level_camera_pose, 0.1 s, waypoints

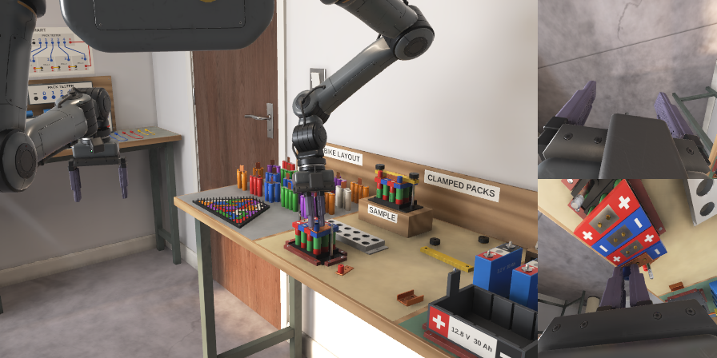R 106 427 1137, 5 92 -38, 99 0 13, 13. L -394 339 1114, 0 100 0, 98 0 18, 94. Base. Camera 523, -1 27 96, 100 2 0
R527607534505592462599500513013 L401585529500600500598500518094 B500500500

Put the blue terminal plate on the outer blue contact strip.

R526607534505593463599500512019
